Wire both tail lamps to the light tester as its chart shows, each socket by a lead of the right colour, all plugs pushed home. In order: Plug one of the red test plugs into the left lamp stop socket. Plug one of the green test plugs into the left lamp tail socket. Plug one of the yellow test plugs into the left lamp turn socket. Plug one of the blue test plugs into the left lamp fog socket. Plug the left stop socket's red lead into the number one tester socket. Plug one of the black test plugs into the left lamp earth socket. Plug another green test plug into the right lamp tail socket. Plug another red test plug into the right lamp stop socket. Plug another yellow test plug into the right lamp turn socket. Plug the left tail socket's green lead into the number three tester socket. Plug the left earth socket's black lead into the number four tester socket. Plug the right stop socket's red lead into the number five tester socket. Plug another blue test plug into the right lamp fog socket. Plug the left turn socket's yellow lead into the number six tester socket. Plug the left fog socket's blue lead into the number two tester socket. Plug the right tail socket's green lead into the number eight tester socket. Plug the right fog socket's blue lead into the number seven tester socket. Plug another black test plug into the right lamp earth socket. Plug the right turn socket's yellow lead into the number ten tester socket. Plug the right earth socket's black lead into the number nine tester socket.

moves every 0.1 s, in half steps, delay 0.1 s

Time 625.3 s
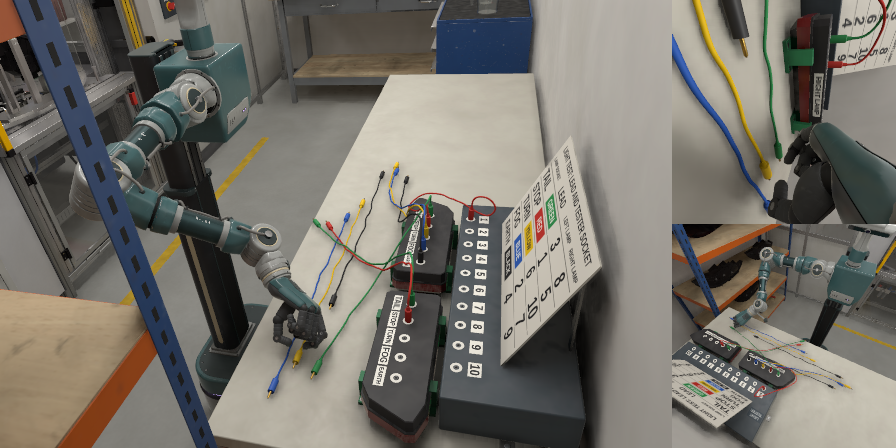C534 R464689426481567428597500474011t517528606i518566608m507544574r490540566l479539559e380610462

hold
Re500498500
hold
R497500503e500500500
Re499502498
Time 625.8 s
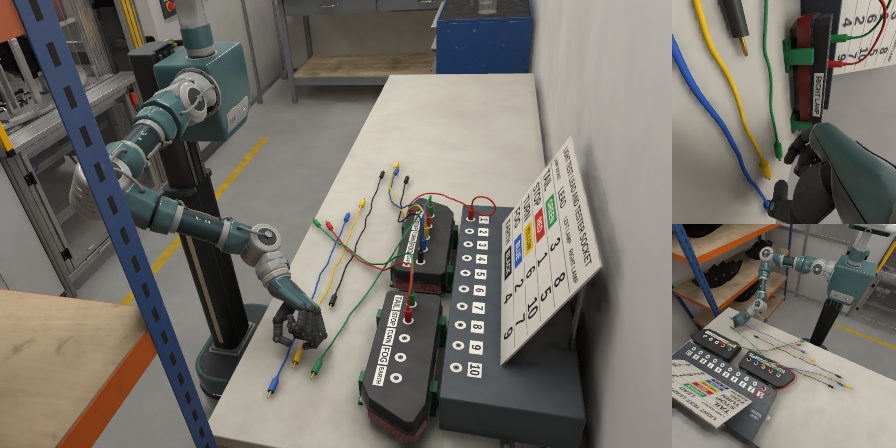C534 R464689426481567428597500474011t517528606i518566608m507544574r490540566l479539559e380610462

Re499500498
Re502498499
R499498503e502498499
Re502500499
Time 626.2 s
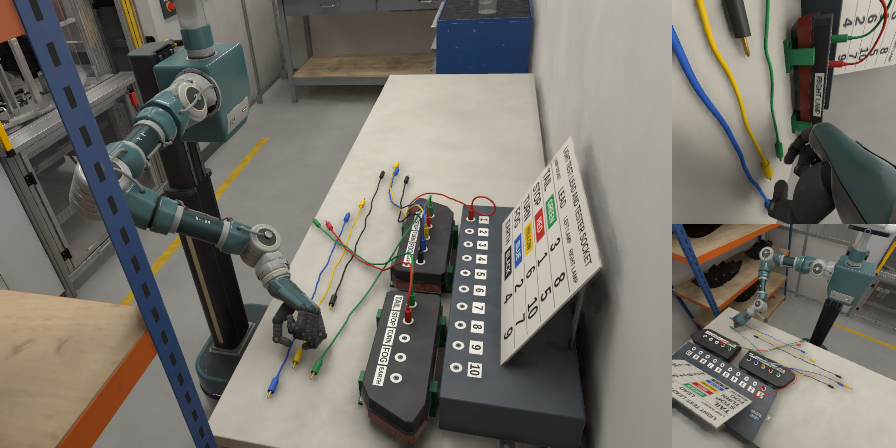C534 R464689426481567428597500474011t517528606i518566608m507544574r490540566l479539559e380610462

Re500502500
Re499500498
R500498504e499500498
R499492503499482498500e486480503
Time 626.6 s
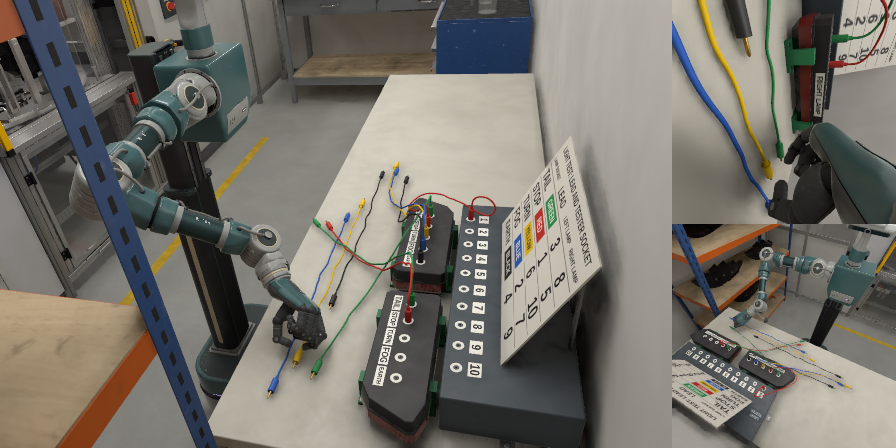C534 R464690427481567428597500474011t517528606i518566608m507544574r490540566l479539559e381610462

R498484501500458500500
R497480499500442500500e456448509
R500480500502438499500
R504484499502436499500
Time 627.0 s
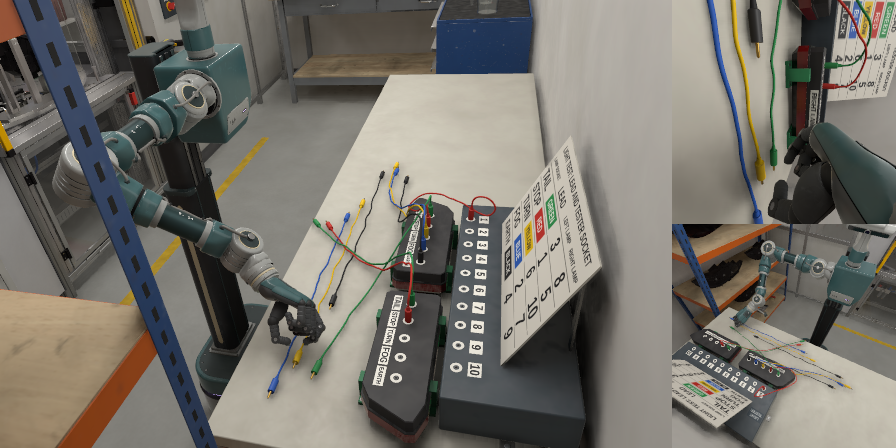C534 R465687426504566425600500505011t517528606i518566608m507544574r490540566l479539559e375602463

R507488497501436502500
R509492496501438502500
R513492495500438500500
R516494496498428501500e467598513
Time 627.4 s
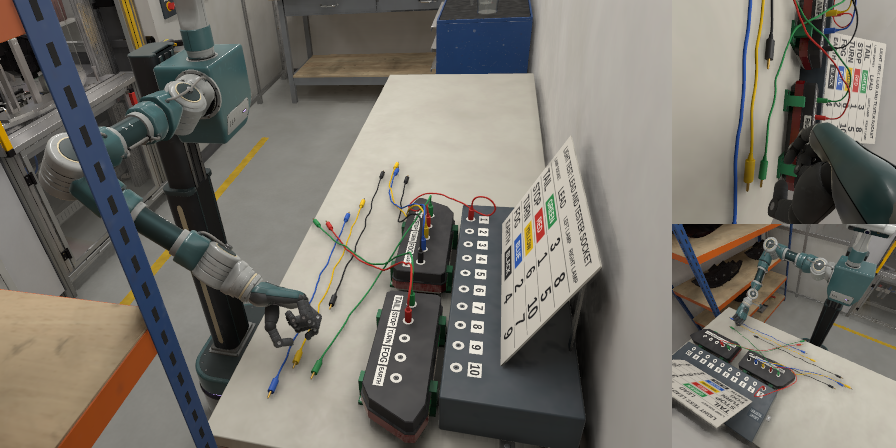C534 R468684425532566432591500542011t517528606i518566608m507544574r490540566l479539559e369599465

R522502502501410502500
R535508512503392497500
R542504513504382490500e590532471
R537498507502384484500e630500463
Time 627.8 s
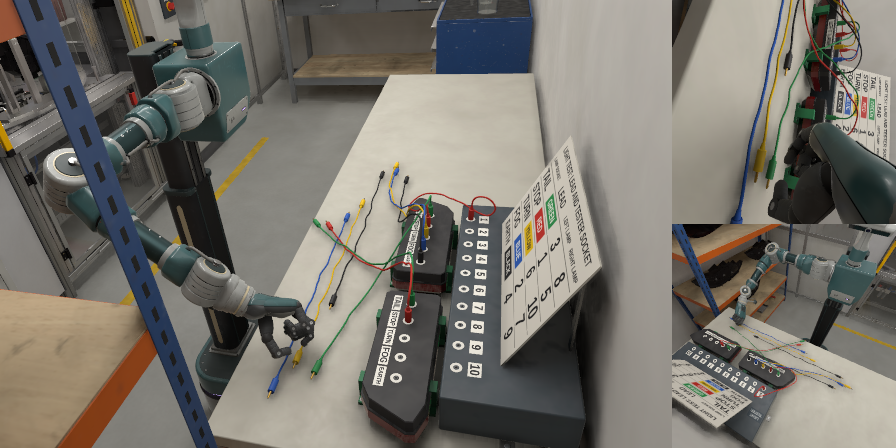C534 R468689425550572452565505576011t517528606i518566608m507544574r490540566l479539559e370609465

R525492492499406481500
R510502492498452490500
R501508504500484500500
R496500506
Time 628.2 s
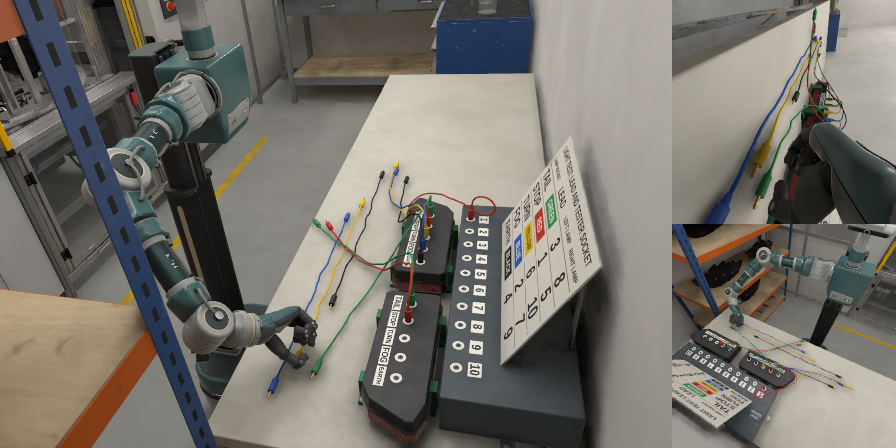C534 R473689424572566479526502596011t517528606i518566608m507544574r490540566l479539559e391606460

Re496520500
Re494520500
R500498504500500500500
Re493520503
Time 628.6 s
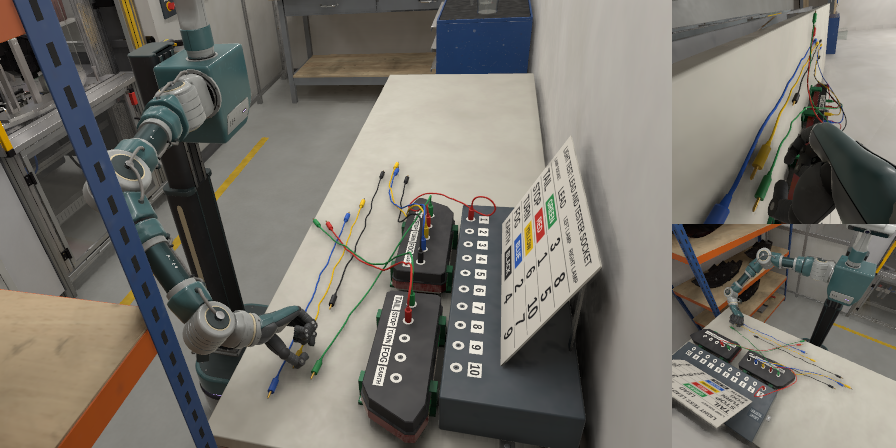C534 R472689424572567479526501596011t517528606i518566608m507544574r490540566l479539559e389608460

Re500514500
Re500514500
hold
hold
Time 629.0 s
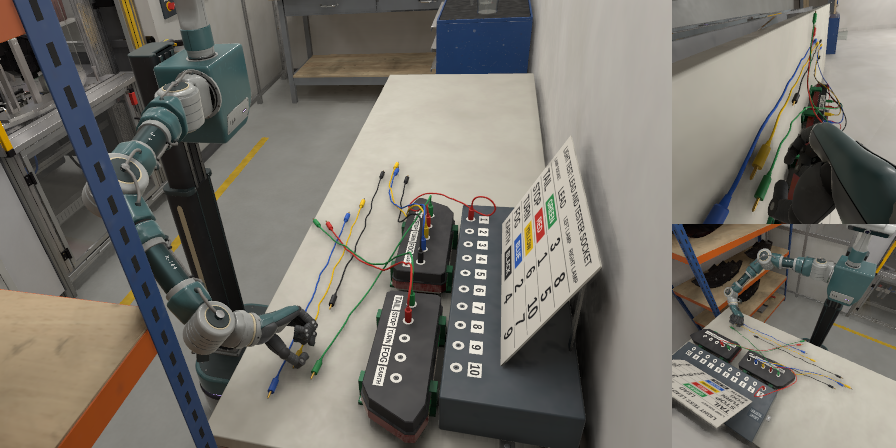C534 R473689425572566479526501596011t517528606i518566608m507544574r490540566l479539559e388609460

hold
hold
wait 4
R499488509500526500500
R499480513500550500500
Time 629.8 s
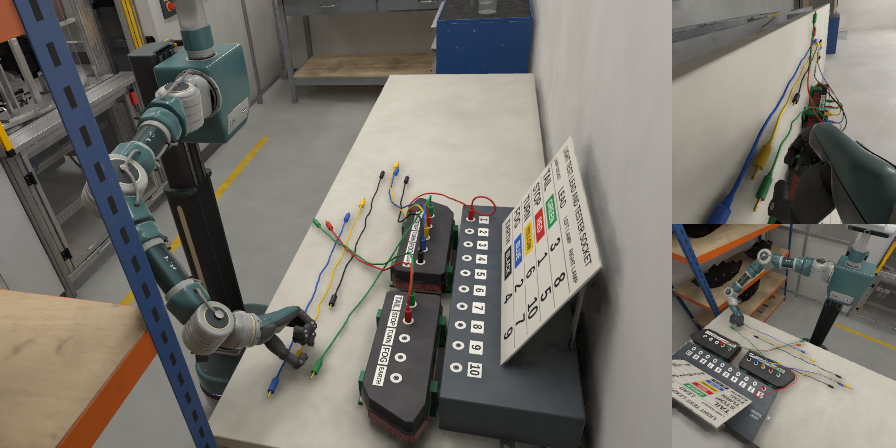C534 R473689425572566480526501596011t517528606i518566608m507544574r490540566l479539559e388610460

R493474516500560500500
R493476514500562500500
R492482512499562498500
R491486510499562498500
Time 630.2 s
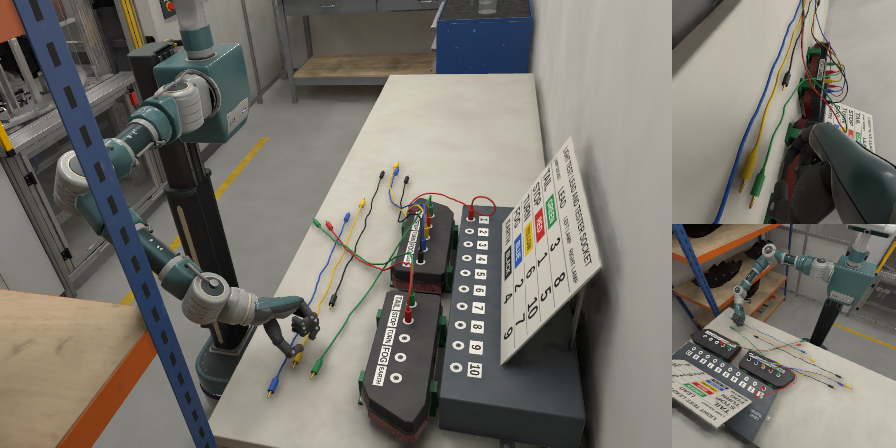C534 R472685425558567453562501578011t517528606i518566608m507544574r490540566l479539559e371607464

R487488510500562500500
R486490508500562500500
R485494506499562498500
R489496504497562499500
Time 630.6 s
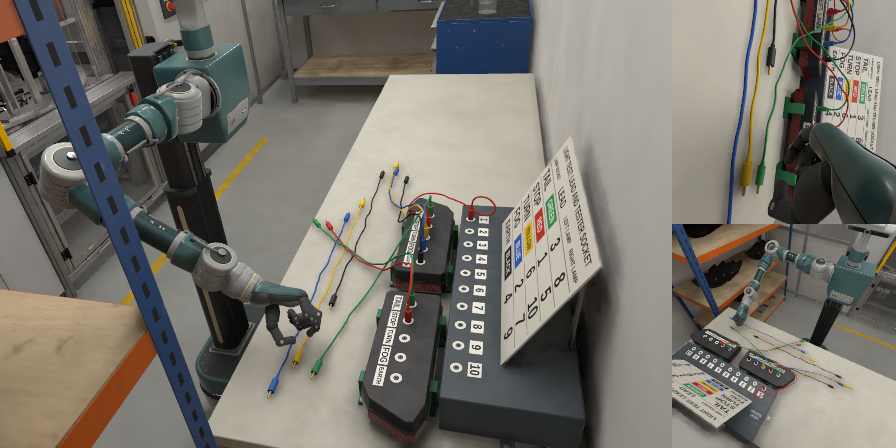C534 R468684426532567433590500543011t517528606i518566608m507544574r490540566l479539559e365604466

R493504503498562501500
R497512503500562500500
R501522502498558501500
R503528501498550501500
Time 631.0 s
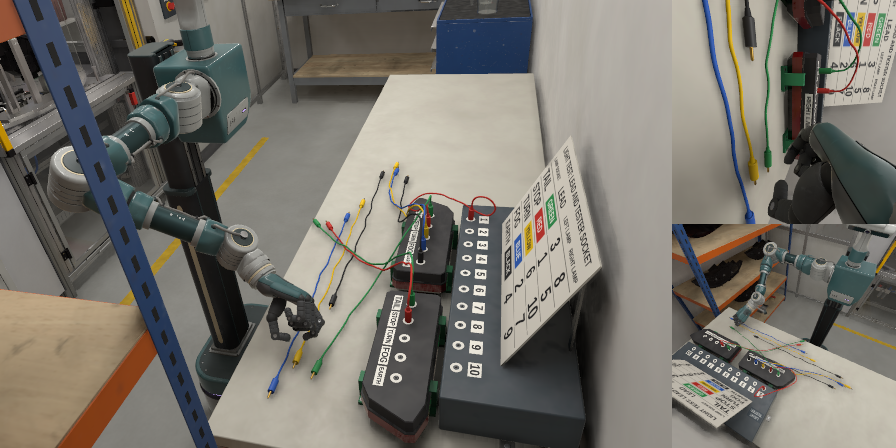C534 R466685426500567425600500499011t517528606i518566608m507544574r490540566l479539559e371606464

R503522501498530501500
hold
hold
hold
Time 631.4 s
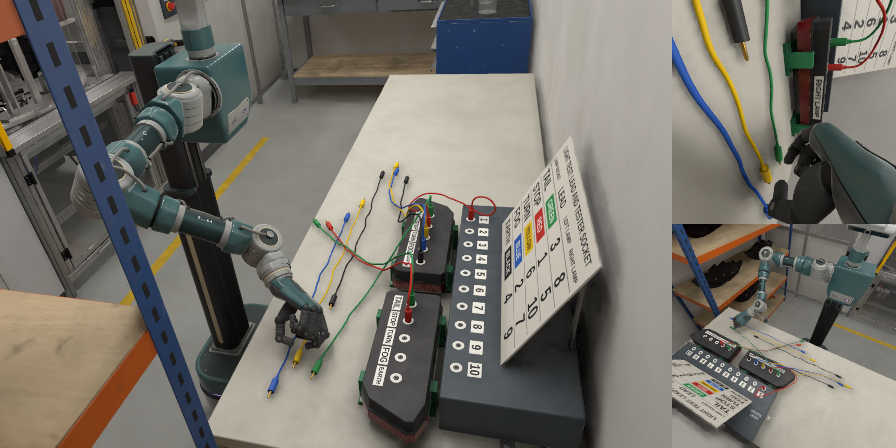C534 R466689426482566427597500476011t517528606i518566608m507544574r490540566l479539559e381609461

hold
hold
R500498500
R502500499
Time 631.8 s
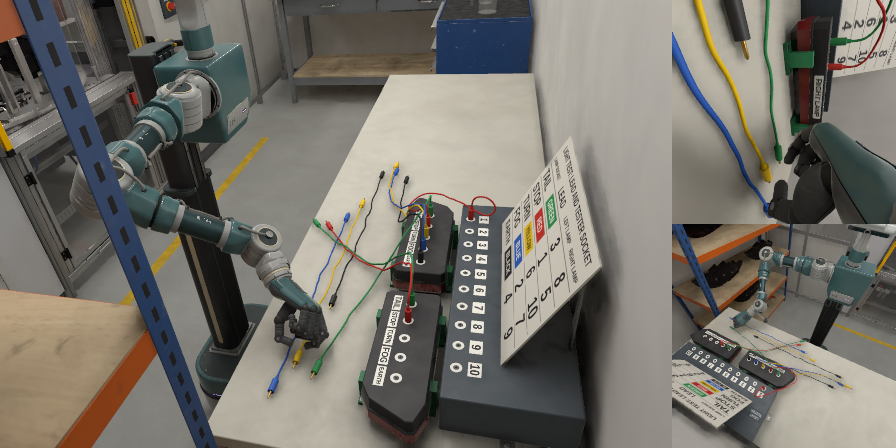C534 R466689426482566427597500476011t517528606i518566608m507544574r490540566l479539559e381609461

hold
hold
hold
R498490501500476500500
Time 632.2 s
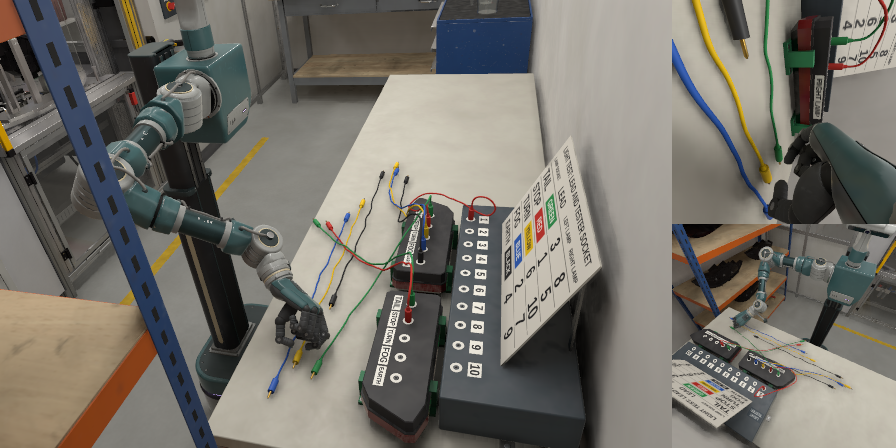C534 R466689426482566427597500476011t517528606i518566608m507544574r490540566l479539559e382609461

R497480499500450500500
R495478498500440500500
R501480497500438500500
R507484497500436500500
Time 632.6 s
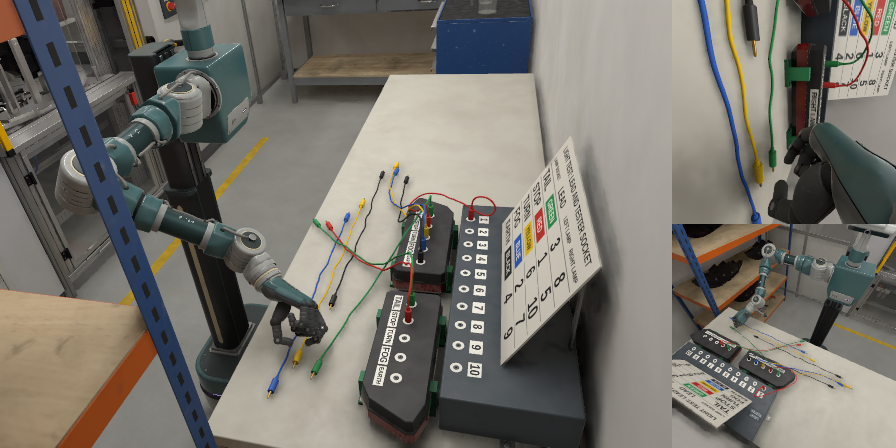C534 R467686425503566425600500504011t517528606i518566608m507544574r490540566l479539559e372606464

R511486496500436500500
R511490496502438499500
R511492496502438499500
R511494496500438500500
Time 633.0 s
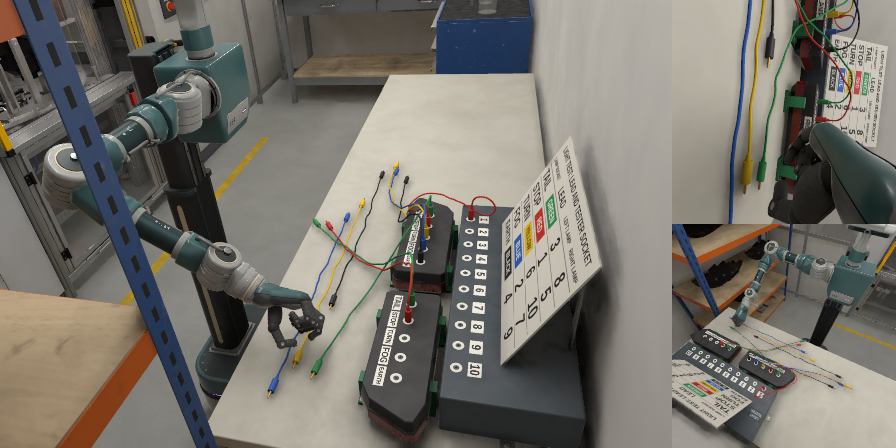C534 R470684425539566436585501552011t517528606i518566608m507544574r490540566l479539559e366607466

R511496496500436500500
R507502495500436500500
R504508494500438500500
R500518496500444500500
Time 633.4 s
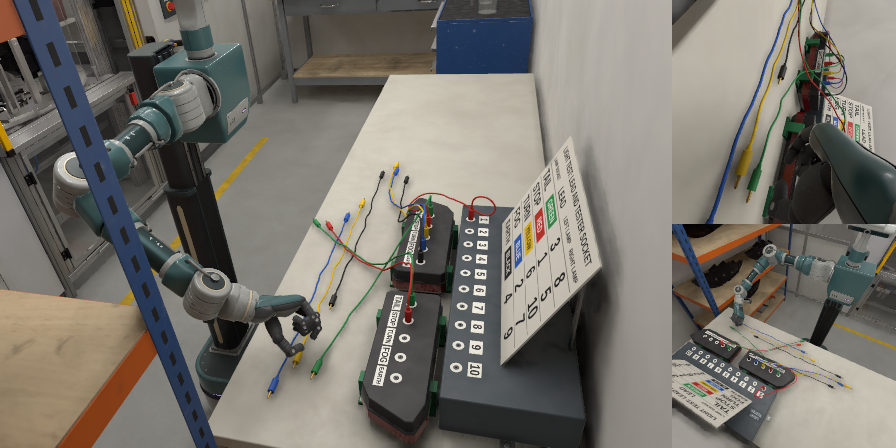C534 R473685424563566460553501585011t517528606i518566608m507544574r490540566l479539559e377608462

R499524498500452500500e597510485
R500518500500470500500e566516493
hold
hold
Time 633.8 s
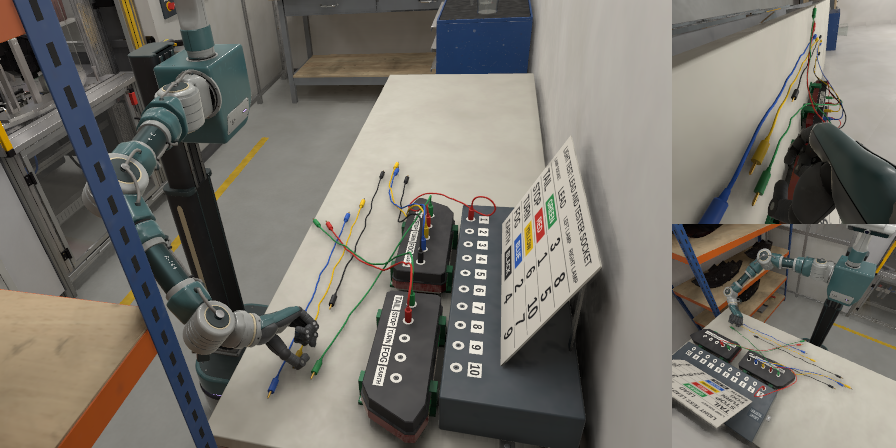C534 R474689424572566479527501596011t517528606i518566608m507544574r490540566l479539559e389610460

R496496506
hold
R500496504500504500500
R499488507500524500500
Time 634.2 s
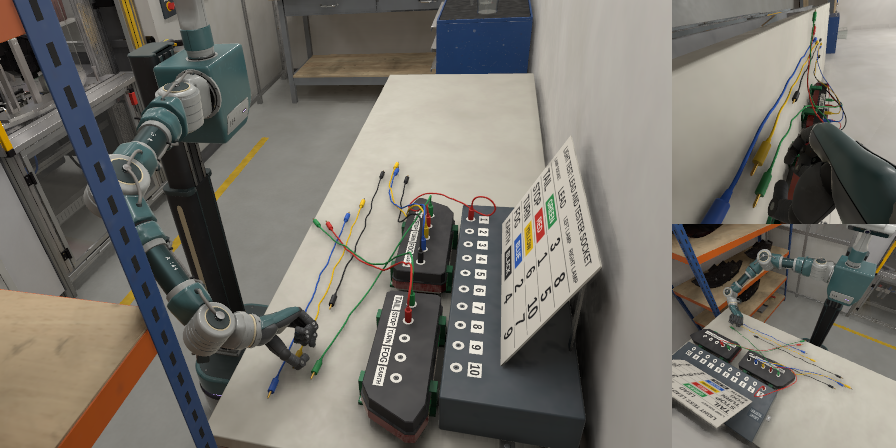C534 R473689424572566479527501596011t517528606i518566608m507544574r490540566l479539559e388610460

R496478510500548500500
R491474514500560500500
R489476515500562500500
R488482513499562498500
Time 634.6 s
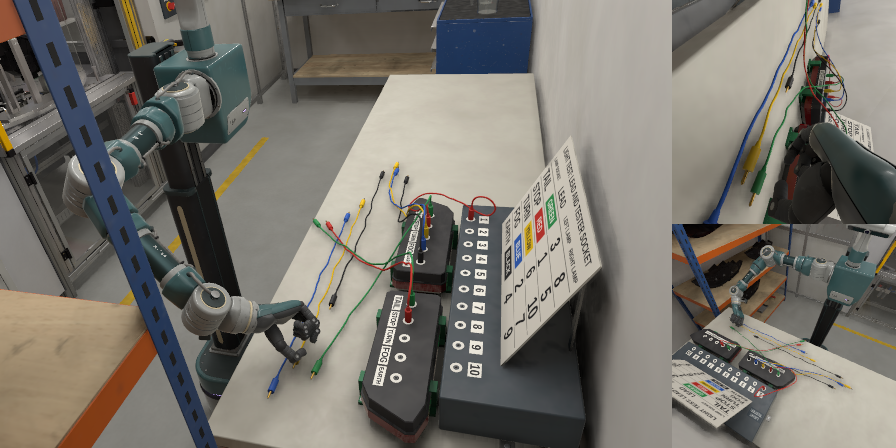C534 R473686424563567460553501585011t517528606i518566608m507544574r490540566l479539559e375608463

R485486512499562498500
R481490512500562500500
R481492512500562500500
R482494509499564498500
